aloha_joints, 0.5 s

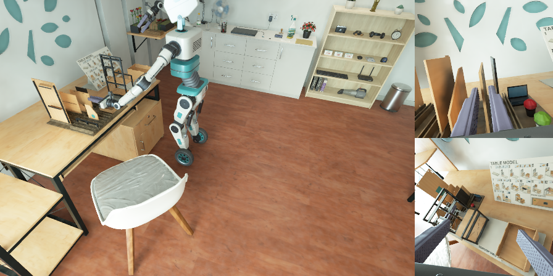R joints 97 47 -62 104 103 -72 -131, 504 -72 1230, 38 65 -66, 35 -76 -55, 128. L joints 23 58 -60 54 -109 -42 8, 603 569 843, 100 6 0, 6 -100 1, 19. Torso joints 380. Base. Camera -832 1774 1840, 26 -72 -64, -93 -37 4
[0.410, 1.015, -1.042, 0.945, -1.894, -0.735, 0.132, 0.15, 1.694, 0.820, -1.073, 1.815, 1.790, -1.263, -2.285, 1.00, 0.380, 0.000, 0.000, 0.000]

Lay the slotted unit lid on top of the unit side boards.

[0.477, 0.967, -1.069, 0.855, -1.947, -0.716, 0.186, 0.15, 1.694, 0.820, -1.073, 1.815, 1.791, -1.263, -2.286, 1.00, 0.380, 0.000, 0.000, 0.000]
